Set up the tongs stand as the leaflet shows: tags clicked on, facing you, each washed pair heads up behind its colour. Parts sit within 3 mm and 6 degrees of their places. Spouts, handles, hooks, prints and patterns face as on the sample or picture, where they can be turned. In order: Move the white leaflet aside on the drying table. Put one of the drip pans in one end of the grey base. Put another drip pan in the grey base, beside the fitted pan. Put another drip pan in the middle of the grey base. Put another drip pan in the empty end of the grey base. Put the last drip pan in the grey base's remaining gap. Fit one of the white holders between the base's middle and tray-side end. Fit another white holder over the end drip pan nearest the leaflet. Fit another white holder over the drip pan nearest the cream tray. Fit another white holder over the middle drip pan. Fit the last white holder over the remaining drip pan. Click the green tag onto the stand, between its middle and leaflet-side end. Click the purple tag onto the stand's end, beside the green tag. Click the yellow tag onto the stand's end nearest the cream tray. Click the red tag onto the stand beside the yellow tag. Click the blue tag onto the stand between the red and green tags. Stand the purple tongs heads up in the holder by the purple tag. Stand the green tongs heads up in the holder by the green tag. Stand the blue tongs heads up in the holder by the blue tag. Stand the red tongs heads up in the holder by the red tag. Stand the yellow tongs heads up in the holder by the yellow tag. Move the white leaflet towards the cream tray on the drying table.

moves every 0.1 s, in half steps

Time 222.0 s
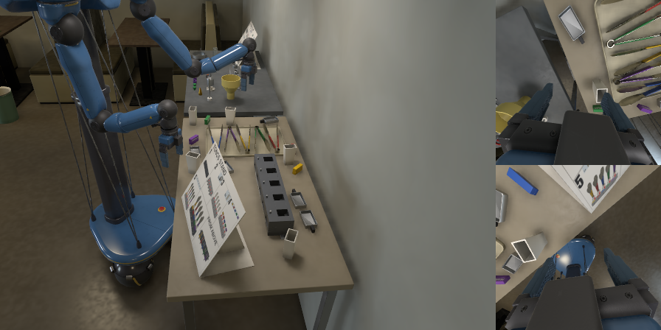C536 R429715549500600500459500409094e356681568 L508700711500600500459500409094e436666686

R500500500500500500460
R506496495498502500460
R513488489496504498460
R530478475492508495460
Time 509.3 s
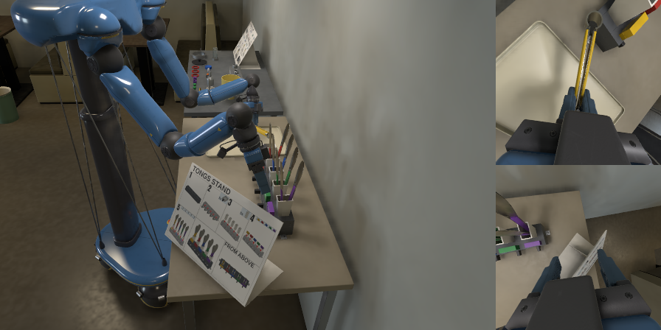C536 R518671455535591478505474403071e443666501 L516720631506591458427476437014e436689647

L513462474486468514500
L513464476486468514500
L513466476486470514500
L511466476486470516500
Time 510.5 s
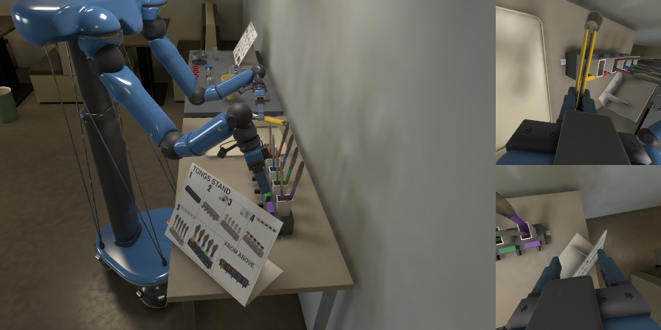C536 R518671455535591478505474403071e443666501 L524699615509576435498435424014e445685647

L507472477485474522500
L507474477483476522500
L507474477483476522500
L507474477485476524500
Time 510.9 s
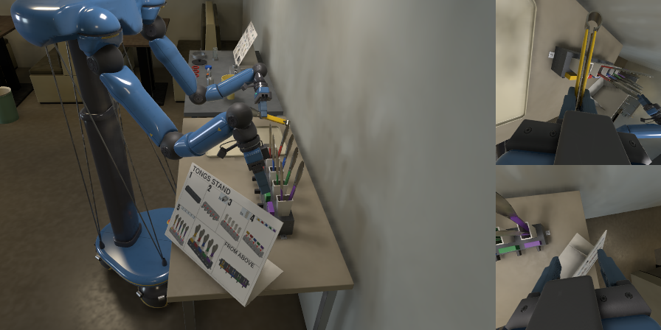C536 R518671455535591478505474403071e443666501 L526693610510569428524428435014e447684647

L507476477485476524500
L507478477483478524500
L507478475483478524500
L507478475483478526500
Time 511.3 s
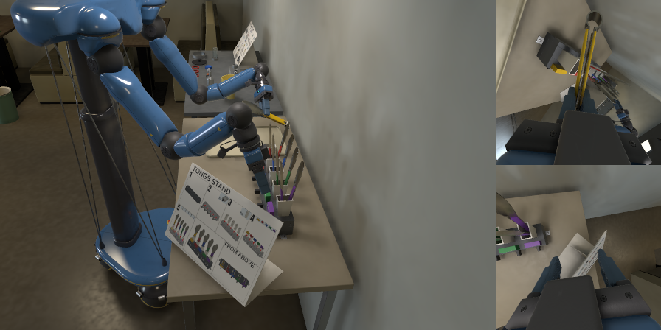C536 R518671455535591478505474403071e443666501 L528688605510562422548428450014e448683646

L505478477483480526500
L505478477485482526500
L505480475486482528500
L505480473484480528500
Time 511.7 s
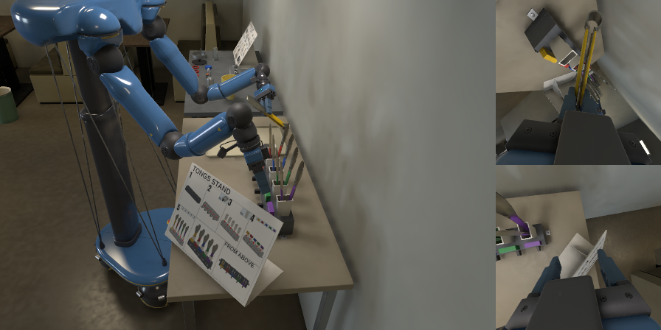C536 R518671455535591478505474403071e443666501 L529684599510554416569436467014e449683645

L505480473484482528500
L505482473484484528500
L505482475486484530500
L505484473486484530500
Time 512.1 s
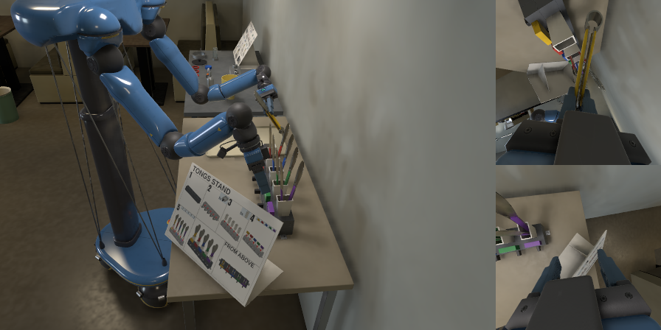C536 R518671455535591478505474403071e443666501 L530680593510546412586451484014e450682644

L504486471484484530500
L504486471484486530500
L502486471486486530500
L504488469486488530500
